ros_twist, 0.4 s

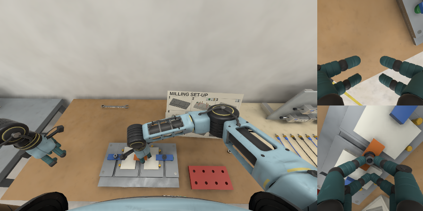R 294 83 83, 0 0 -100, 83 56 0, 11, tips 19 -14 130, 19 13 131, -19 6 127, -19 -5 127. L 273 450 161, 0 0 -100, -58 -82 -1, 29, tips 19 23 109, 19 -23 109, -19 -23 109, -19 23 109. Base. Head 0 50. Camera 130 3 669, 64 0 -76, 0 -100 0

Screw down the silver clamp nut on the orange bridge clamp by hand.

right_twist: {linear: {x: -0.039, y: 0.003, z: -0.005}, angular: {x: 0.00, y: 0.00, z: -2.13}}
right_gripper: {position: 0.000}
right_thumb: {thumb_x: 0.000, thumb_y: -0.003, thumb_z: 0.001}
right_index: {index_x: 0.000, index_y: 0.002, index_z: 0.002}
right_middle: {middle_x: 0.000, middle_y: 0.000, middle_z: 0.000}
right_ring: {ring_x: 0.000, ring_y: -0.001, ring_z: 0.002}
left_twist: {linear: {x: 0.000, y: 0.000, z: 0.000}, angular: {x: 0.00, y: 0.00, z: 0.00}}
left_gripper: {position: 0.030}
left_thumb: {thumb_x: 0.000, thumb_y: 0.000, thumb_z: 0.000}
left_index: {index_x: 0.000, index_y: 0.000, index_z: 0.000}
left_middle: {middle_x: 0.000, middle_y: 0.000, middle_z: 0.000}
left_ring: {ring_x: 0.000, ring_y: 0.000, ring_z: 0.000}
cmd_vel: {linear: {x: 0.000, y: 0.000}, angular: {z: 0.000}}
head: {pan: 0.00, tilt: 0.00}
